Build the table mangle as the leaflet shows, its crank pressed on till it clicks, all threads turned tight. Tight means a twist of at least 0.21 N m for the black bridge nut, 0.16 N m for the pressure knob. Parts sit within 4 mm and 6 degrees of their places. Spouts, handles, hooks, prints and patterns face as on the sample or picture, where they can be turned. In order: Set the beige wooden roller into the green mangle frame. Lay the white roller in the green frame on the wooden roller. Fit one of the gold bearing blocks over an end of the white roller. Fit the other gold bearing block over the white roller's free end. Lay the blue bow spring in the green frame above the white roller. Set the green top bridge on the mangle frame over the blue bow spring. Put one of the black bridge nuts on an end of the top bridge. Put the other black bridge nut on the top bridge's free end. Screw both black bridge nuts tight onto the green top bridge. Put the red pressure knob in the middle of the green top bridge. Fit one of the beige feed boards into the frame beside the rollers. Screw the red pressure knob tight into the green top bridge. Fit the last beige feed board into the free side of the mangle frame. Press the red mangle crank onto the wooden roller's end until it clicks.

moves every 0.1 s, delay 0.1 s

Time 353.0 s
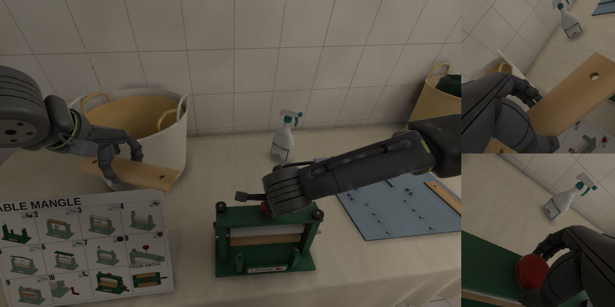C539 R525613328498600499533502595044t511511604i520568605m505568605r492535548l482535543e586535299 L448572322501600499471500404047t513490604i520430605m505430605r492464547l482465543e380530254

R500498499500570497500e422468505
R500499499500570498500e434479501
R500499499500566499500m500491499r499501499e446489500
R500498499501548499500 Lt500481497m500509498
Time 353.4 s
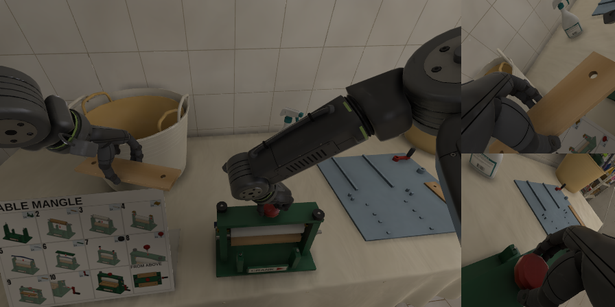C539 R526613328499600499590501543044t513511604i520568605m505567605r492535547l482535543e562522302 L448572322501600499471500404047t515490604i520430605m504430605r492464547l482465543e381530254

hold
hold
R500499499500503500500
hold
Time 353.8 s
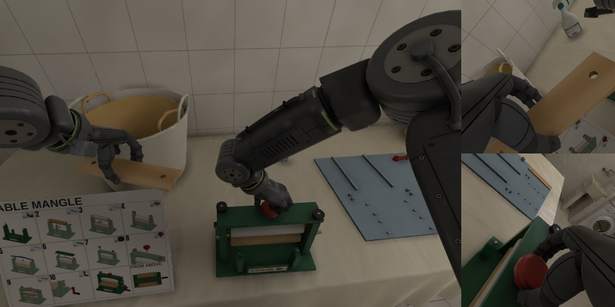C539 R526613328500600500600500503044t512511604i520567605m506567606r491536547l482535543e553521302 L448572322501600499471500404047t514490604i520430605m504430605r492464547l482465543e381530254

Lt499481497i500510500
hold
hold
hold
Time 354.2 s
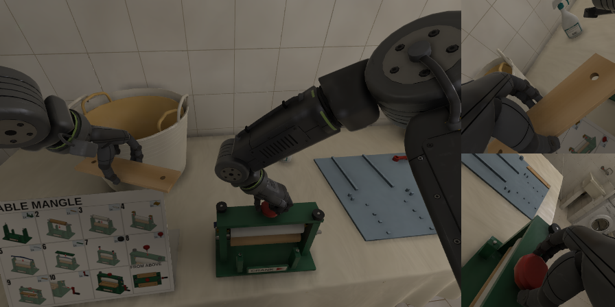C539 R526613328500600500600500502044t512511604i520567605m506567606r491536547l482535543e553521302 L448572322501600499471500404047t513490604i520430606m505430605r492464547l482465543e381530254

hold
hold
hold
Rt502512499i500493499m500493499e494497498
R500499499500499500500t501504500i500498500m500498500
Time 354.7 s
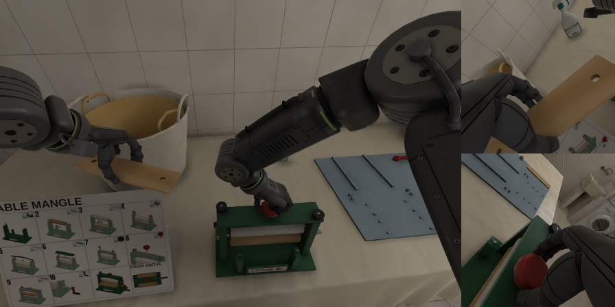C539 R526613328500600500600500502044t512511604i520567605m506567606r491536547l482535543e553521302 L448572322501600499471500404047t513490604i520430606m505430605r492464547l482465543e381530254

Rt500499500i500501500m500501500
R500499499500495500500t500499500i500501500m500501500e496496498
R501499499500477500500t500498500i500501500m500501500e501491495
R501499499500455500500t500497500i500502500m500502500
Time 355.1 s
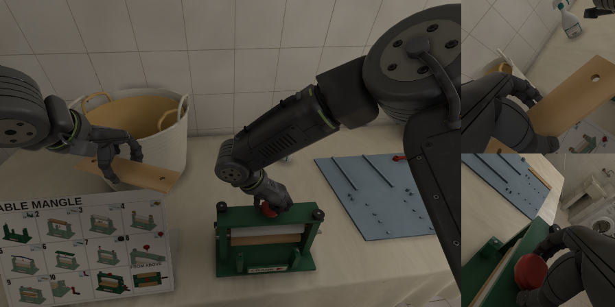C539 R526613328500600500600500506048t512509604i520570605m505569606r491536547l482535543e551520301 L448572322501600499471500404047t513490604i520430606m505430605r492464547l482465543e381530254

R502499499500438500500t500495500i500505500m500506500r500499501l500500501e524488492
R501499498500431500500i500504500m500505499l501498502e541494494
R501500498500428501500m500503499r500498505l500499504e556503495
R500500498500428501500r500499504l500499503e575519495
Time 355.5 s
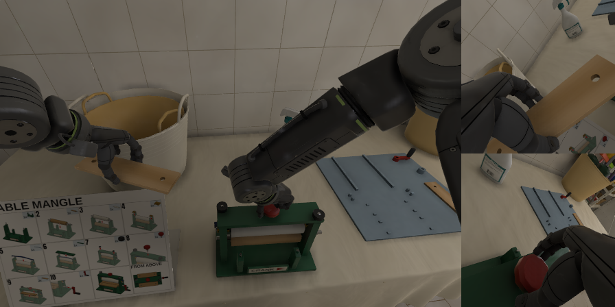C539 R526613329500600500574500567057t512505604i520574606m506575605r491535548l482534544e558516299 L448572322501600499471500404047t513490604i520430606m505430605r492464547l482465543e381530254

R500500498500428501500e591537491
R500499498501428501500r500500502l500500501e599551483
R502499499501428501500m500499500l501500501e594557474
R503499499502429501500r500500502l501500501e581555468
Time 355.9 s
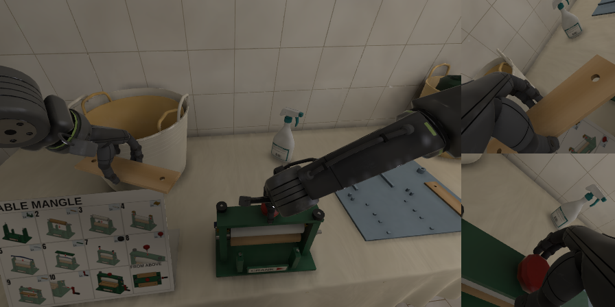C539 R525613328500600498501502600057t512504604i520574606m506575605r491534552l481533547e584524296 L448572322501600499471500404047t513490604i520430606m505430605r492464547l482465543e381530254

R504499500502432501500l501500501e558542470
R503500500501435501500r500500502l500500501e533518478
R502499501501440502500l500500501e515503487
R501498503501445503500l500500501
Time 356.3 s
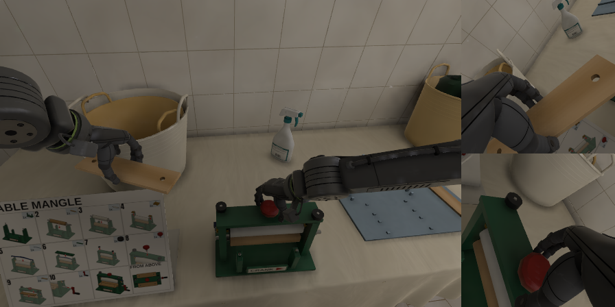C539 R526614328502600498430503571057t512504604i520574606m506574605r491534554l482533548e604538287 L448572322501600499471500404047t513490604i520430606m505430605r492464547l482465543e380530254

R500497503501449503500r500500501l500500501
R500498503501446502500
R499499500500438502500l501500501
R499499499500431502500e480531525
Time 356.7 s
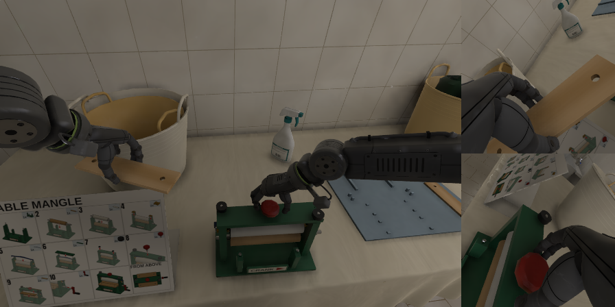C539 R527614329502600500402502518057t512504604i520574606m506574605r491534555l482533549e606542287 L448572322501600499471500404047t513490604i520430606m505430605r492464547l482465543e381530254

R498498498499428503500
R498498498499427503500e459516534
R498498498499427502500e450501534
R499498498500443501500e455491527
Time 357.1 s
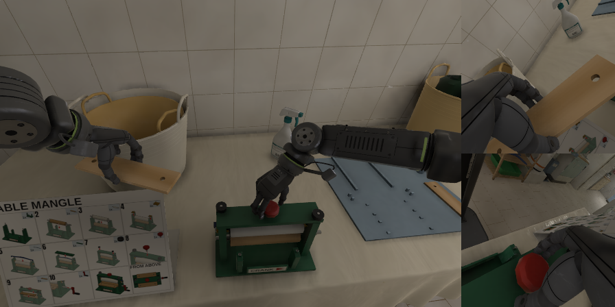C539 R526614328500600500419500441057t512504604i520574606m506574605r491534555l482533550e598551295 L448573322501600499471500404047t513490604i520430606m505430605r492464547l482465543e380531254

R499498498500466500500
hold
hold
R502500499
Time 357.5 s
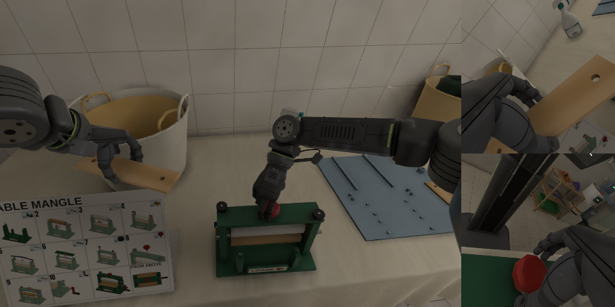C539 R526613328499600500448499415057t512504604i520574606m506574605r491534555l482533550e588549302 L448572322501600499471500404047t513490604i520430606m505430605r492464547l482465543e381530254

hold
Rt500504500i500497500m500496500
Rt500505500i500496500m500495500
R500500499500501500500t500505500i500496500m500495500
